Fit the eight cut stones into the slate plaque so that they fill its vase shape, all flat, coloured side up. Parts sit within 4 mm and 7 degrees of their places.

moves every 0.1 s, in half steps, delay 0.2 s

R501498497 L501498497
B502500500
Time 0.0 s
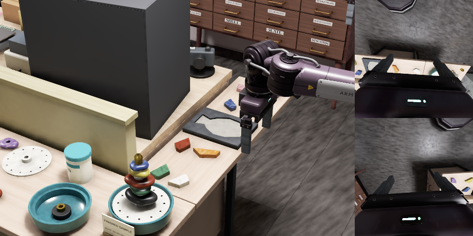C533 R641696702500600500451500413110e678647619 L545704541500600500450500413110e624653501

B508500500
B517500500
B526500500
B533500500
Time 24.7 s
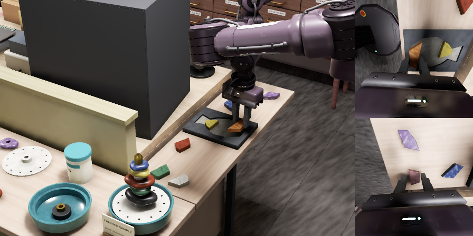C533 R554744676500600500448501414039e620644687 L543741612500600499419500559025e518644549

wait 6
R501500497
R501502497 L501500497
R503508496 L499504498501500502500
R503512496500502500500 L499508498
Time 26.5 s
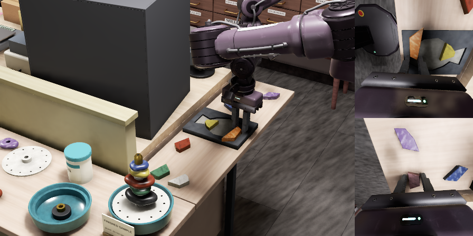C533 R554748675500600500448500415039e619646687 L543745612499600500419500559022e519646549

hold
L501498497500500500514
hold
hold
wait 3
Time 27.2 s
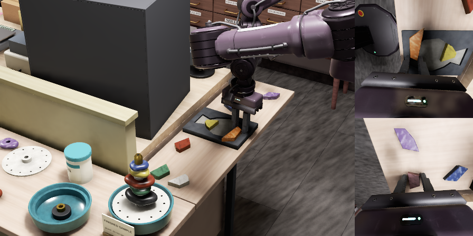C533 R554748675500600500448500415039e619646687 L543746612499600499419500559022e519646549

hold
L500498496
L497498490
L492496486500498500500
L488496482
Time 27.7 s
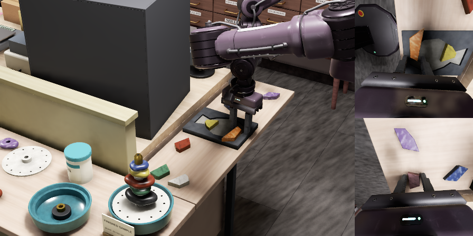C533 R554748675500600500448500415039e619646687 L543746611499600499419500559036e519646549

L486496478502498499500
L487496475502496499500
L490496481
L493496488
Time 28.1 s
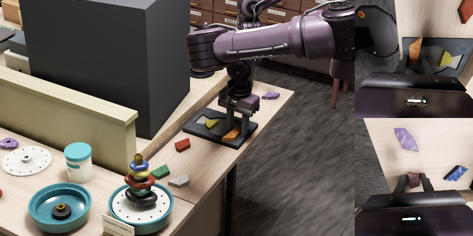C533 R554748675500600500448500415039e619646687 L540745608500600500418500557036e517646545

hold
L500498496
hold
hold
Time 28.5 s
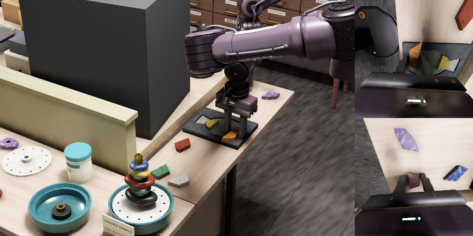C533 R554748675500600500448500415039e619646687 L538745606500600500417500556036e516645542

L501500497500500500486
hold
hold
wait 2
L501494497
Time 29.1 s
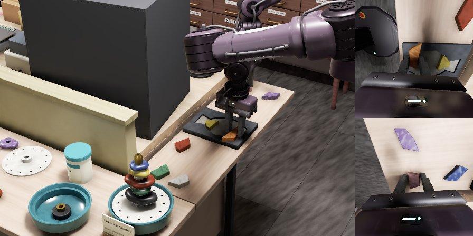C533 R554748675500600500448500415039e619646687 L538745606500600500417500556025e516645542

L501490497
L502484499
L504480503
L509484509
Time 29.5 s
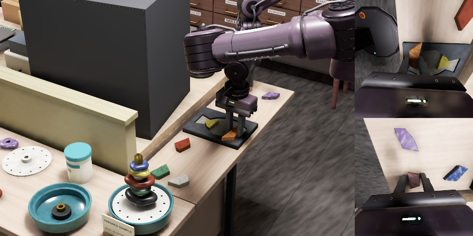C533 R554748675500600500448500415039e619646687 L538744606500600500417500557025e515645542

L516490517500502500500
L519496522
L516498521500502500500
L512498514
